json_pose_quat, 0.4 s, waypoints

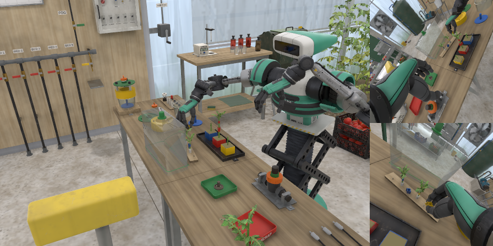R 577 -282 89, 11 15 -98, 98 -19 8, 3, tips 14 35 124, 22 54 125, 4 53 124, -12 78 122, -28 80 110. L 496 141 279, 7 -1 -100, -64 76 -5, 58, tips 15 -10 125, 21 -83 126, 4 -83 126, -12 -84 122, -28 -85 109. Base. Camera 1436 803 743, -56 -72 -42, -78 63 -5
{"right": {"position": [0.577, -0.282, 0.089], "rotation": [0.025, -0.767, -0.635, -0.089], "gripper": 0.003, "thumb": [0.014, 0.035, 0.124], "index": [0.022, 0.054, 0.125], "middle": [0.004, 0.053, 0.124], "ring": [-0.012, 0.078, 0.122], "little": [-0.028, 0.080, 0.110]}, "left": {"position": [0.496, 0.141, 0.279], "rotation": [0.032, -0.342, 0.939, -0.017], "gripper": 0.058, "thumb": [0.015, -0.010, 0.125], "index": [0.021, -0.083, 0.126], "middle": [0.004, -0.083, 0.126], "ring": [-0.012, -0.084, 0.122], "little": [-0.028, -0.085, 0.109]}, "base": [0.000, 0.000, 0.000]}

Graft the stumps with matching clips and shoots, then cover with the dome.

{"right": {"position": [0.518, -0.255, 0.209], "rotation": [0.027, -0.760, -0.644, -0.085], "gripper": 0.000, "thumb": [0.017, 0.048, 0.120], "index": [0.021, 0.044, 0.121], "little": [-0.028, 0.081, 0.109]}, "left": {"little": [-0.028, -0.086, 0.109]}}
